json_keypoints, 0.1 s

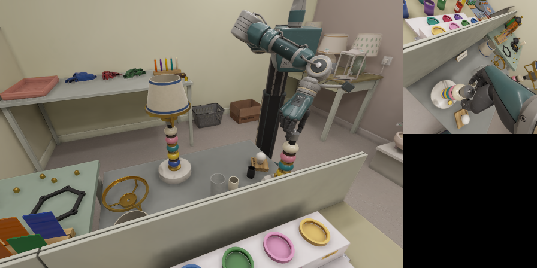R 639 -110 298, -11 12 -99, 64 -75 -16, 28, tips 15 17 124, 15 77 126, 6 43 74, -10 40 66, -21 39 59. Base. Camera 1259 -374 659, -85 -9 -52, -9 100 -1
{"arm": {"points": [652.8, -123.4, 416.0, 623.9, -91.5, 301.4, 655.0, -127.6, 293.7], "thumb": [15.1, 16.9, 124.2], "index": [14.6, 77.0, 125.8], "middle": [6.4, 43.3, 74.2], "ring": [-9.6, 40.5, 66.1], "little": [-21.5, 39.4, 59.3]}, "base": [0.0, 0.0, 0.000]}

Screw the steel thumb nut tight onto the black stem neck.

{"arm": {"points": [657.5, -115.0, 416.5, 616.6, -101.4, 302.0, 661.3, -117.4, 294.2], "thumb": [15.0, 17.2, 124.2], "middle": [6.4, 43.3, 74.4], "ring": [-9.6, 40.5, 65.5], "little": [-21.3, 39.4, 58.6]}, "base": [0.1, 0.0, 0.000]}
